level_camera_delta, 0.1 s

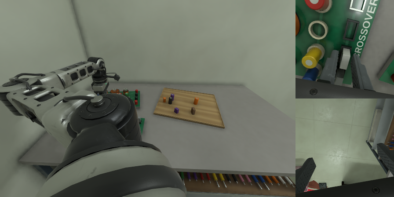R 358 36 -179, 0 100 0, -31 0 95, 110. L -241 370 538, 0 100 1, 5 1 -100, 24. Base. Head 72 33. Camera 410, 0 55 84, 100 0 0

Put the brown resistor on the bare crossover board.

R500500500 L501492500500500500500
